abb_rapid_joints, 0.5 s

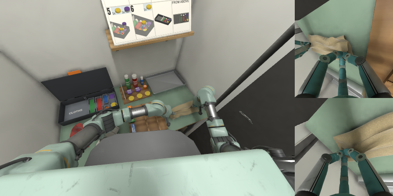R joints 14 24 1 92 48 -113 -9, 477 -427 837, 22 -22 -95, 71 70 0, 0, tips 0 -4 147, 7 2 149, -8 6 149. L joints 43 -1 -84 78 51 -61 42, 429 -208 835, 23 -52 -82, -49 66 -56, 0, tips 0 3 148, 7 -5 147, -5 -8 147. Torso joints 508. Base. Head -5 55. Camera 97 -8 1532, 57 -5 -82, -9 -100 0
T_ROB_R: MoveAbsJ [13.6,23.8,0.5,92.1,48.3,-113.5,-8.9], vmax, fine, tool0;
T_ROB_R: g_MoveTo 0.0;
T_ROB_R: Set_thumb [0.0,-4.2,147.4];
T_ROB_R: Set_index [7.5,2.4,148.9];
T_ROB_R: Set_middle [-7.8,6.1,149.2];
T_ROB_L: MoveAbsJ [43.4,-0.7,-83.8,78.5,50.5,-61.1,42.3], vmax, fine, tool0;
T_ROB_L: g_MoveTo 0.0;
T_ROB_L: Set_thumb [0.0,2.8,147.8];
T_ROB_L: Set_index [7.4,-4.6,146.8];
T_ROB_L: Set_middle [-5.0,-8.4,146.8];
Set_torso [508.5];
Set_base [0.0,0.0,0.0];
Set_head [-5.0,54.9];

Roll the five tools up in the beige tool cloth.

T_ROB_R: MoveAbsJ [12.6,24.2,1.1,93.1,48.8,-113.7,-8.9], vmax, fine, tool0;
T_ROB_R: g_MoveTo 34.4;
T_ROB_R: Set_thumb [0.0,19.1,132.1];
T_ROB_R: Set_index [-24.5,-14.4,123.2];
T_ROB_R: Set_middle [24.1,-13.8,122.3];
T_ROB_L: MoveAbsJ [42.8,-0.9,-83.8,79.3,49.9,-62.2,43.5], vmax, fine, tool0;
T_ROB_L: g_MoveTo 29.2;
T_ROB_L: Set_thumb [0.0,-21.4,131.5];
T_ROB_L: Set_index [-19.8,11.0,124.7];
T_ROB_L: Set_middle [20.8,11.9,124.4];
Set_base [0.1,0.1,0.0];
